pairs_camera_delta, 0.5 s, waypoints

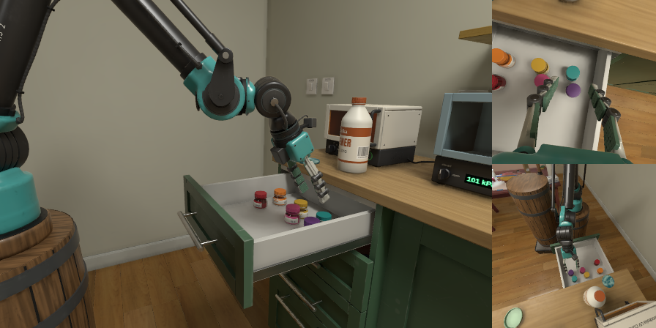R 162 64 659, 44 79 43, 45 22 -86, 63. Camera 349, 1 -97 -25

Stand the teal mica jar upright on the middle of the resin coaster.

position x=+11 y=+17 z=+12 rotation rx=+0.4 ry=+0.5 rz=+0.0
